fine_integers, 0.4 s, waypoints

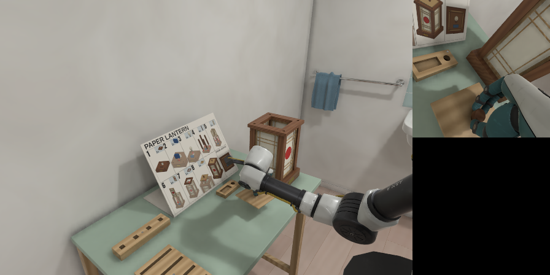R 476 -496 81, 0 0 -100, 25 -97 0, 13, tips 15 32 124, 24 59 126, 6 61 125, -10 41 57, -22 41 52. Base. Camera 169 326 714, 48 -77 -43, -85 -52 -4
47557,-49550,8106,31150,4008,-19,1301,1506,3209,12422,2411,5884,12553,565,6136,12532,-971,4096,5727,-2151,4064,5198,0,0,0

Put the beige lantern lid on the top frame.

48822,-51229,18583,31104,4191,80,30,1709,5306,11721,2211,4784,12153,564,5136,12036,-1067,4353,5551,-2151,4164,5098,-1,2,6
